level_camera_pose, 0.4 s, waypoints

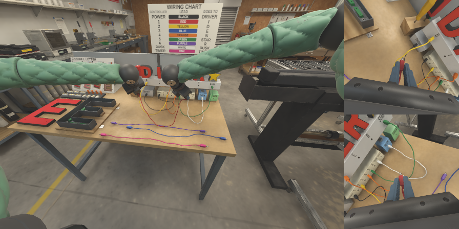R 86 342 594, 43 78 46, 59 14 -79, 12. L -225 347 662, -13 77 63, 82 -27 50, 12. Base. Head 8 38. Camera 1372, 0 62 78, 100 0 0
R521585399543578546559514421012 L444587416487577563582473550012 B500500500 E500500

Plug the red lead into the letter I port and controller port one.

R497581429512576564586524455000 L442582432522572566589458515000
